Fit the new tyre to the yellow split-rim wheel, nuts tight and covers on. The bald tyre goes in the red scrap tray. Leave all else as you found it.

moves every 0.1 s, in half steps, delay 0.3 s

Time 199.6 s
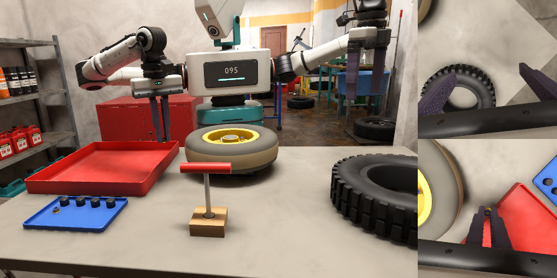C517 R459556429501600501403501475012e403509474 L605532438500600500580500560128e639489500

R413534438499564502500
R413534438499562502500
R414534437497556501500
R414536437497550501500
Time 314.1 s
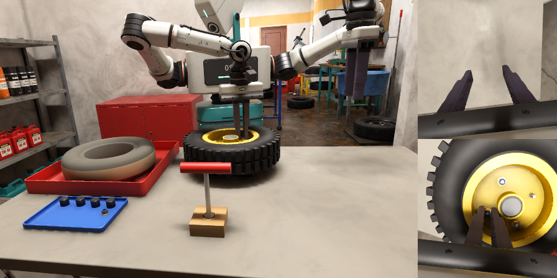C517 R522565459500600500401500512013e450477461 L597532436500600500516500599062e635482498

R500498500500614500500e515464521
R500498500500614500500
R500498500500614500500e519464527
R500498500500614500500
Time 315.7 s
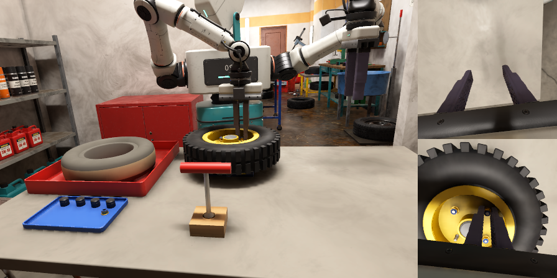C517 R522565459500600500589500454013e459460474 L597532436500600500516500599062e635482498

R500498500500576500500
R500494500500544500500
R500490500500514500500
hold
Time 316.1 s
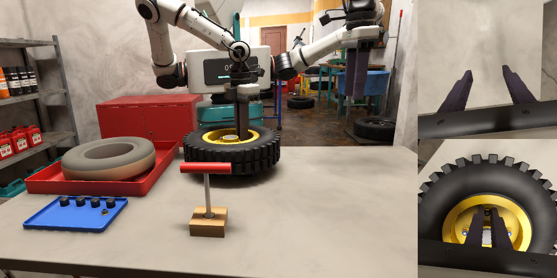C517 R522565459500600500541500409013e460459475 L597532436500600500516500599062e635481498

hold
R499500502
hold
hold
hold
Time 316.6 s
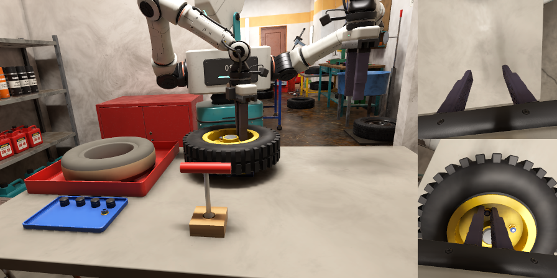C517 R522565459500600500529500404013e461457476 L597532436500600500516500599062e635481498

R499500502500500500510
hold
hold
hold
hold
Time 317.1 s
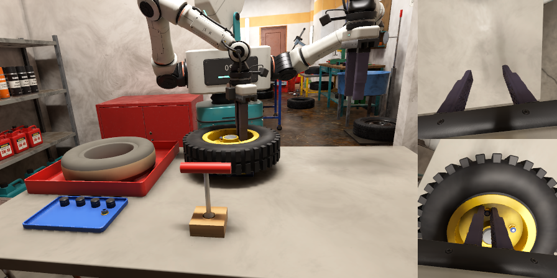C517 R522565459500600500529500404018e461457476 L597532436500600500516500599062e635481498

R501500498500500500492
hold
R500500500
hold
hold
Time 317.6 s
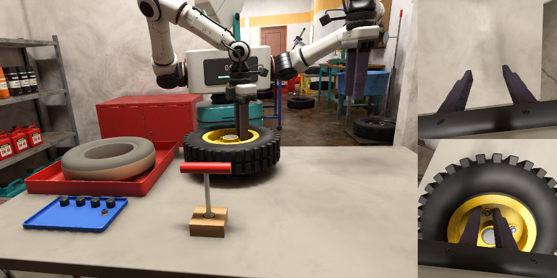C517 R522565459500600500529500404023e461457476 L597532436500600500516500599062e635481498

hold
hold
R500482500
R495464496500498500500
R478452485500492500500
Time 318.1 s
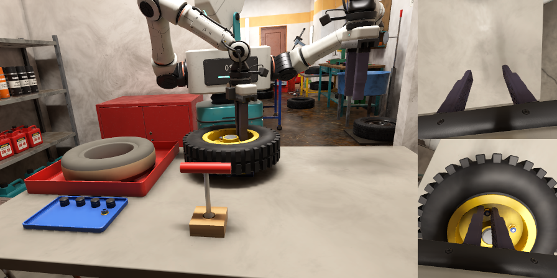C517 R522565459500600500529500404015e461457476 L597532436500600500516500599062e635481498

R456452469500486500507
R435470452500482500500
R421490440500480500500e418534479
R414500435502478501500
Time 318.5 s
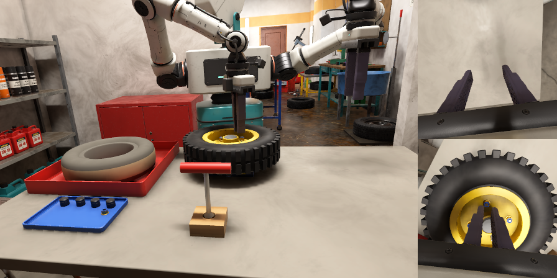C517 R519557457500600500533500406015e457456477 L597532436500600500516500599062e635481498

R412500434500476500500e422546485
R414500437499476502500e427548489
R414500437499474502500e438542494
R414504437499472502500e448534500
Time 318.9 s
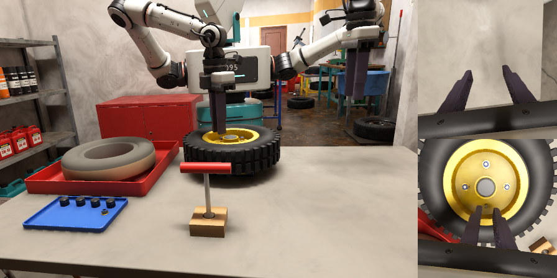C517 R499554441501600500550500414022e434465474 L597532436500600500516500599062e635481498

R414508437499472502500e458532502
R414514435499472502500e458544496
R416522436499470502500e460552492
R417532438499472502500
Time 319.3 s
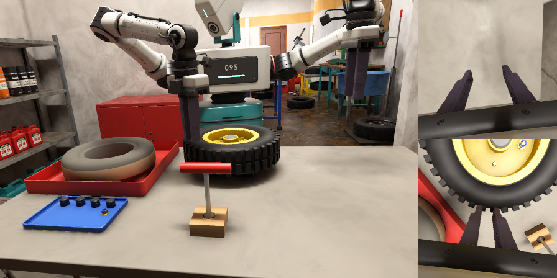C517 R482555429501600500565500424022e424472473 L597532436500600500516500599062e635481498

R418536441499474502500
R420538442497474501500
R421538440497476501500
R419538439497478501500e502528486
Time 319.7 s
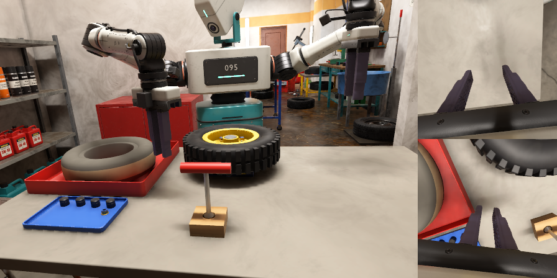C517 R461561413500600501581500442022e415484471 L597532436500600500516500599062e635481498

R421538440499480502500
R428534443499484502500
R438530451498488499500
R454520464498492499500
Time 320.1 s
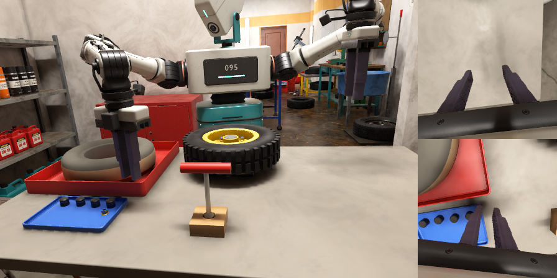C517 R445569401500600500589500455022e414490469 L597532436500600500516500599062e635481498

R472512478497496501500
R492504488
R500500496
hold
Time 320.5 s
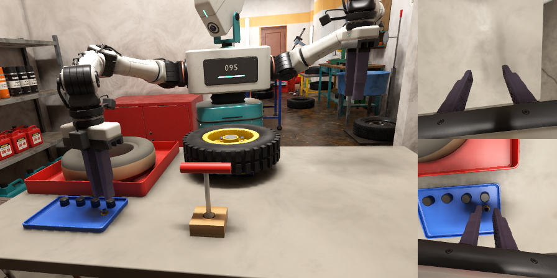C517 R432575392501600501593500463022e417498464 L597532436500600500516500599062e635481498

hold
R500508500
R500518500
R500530500
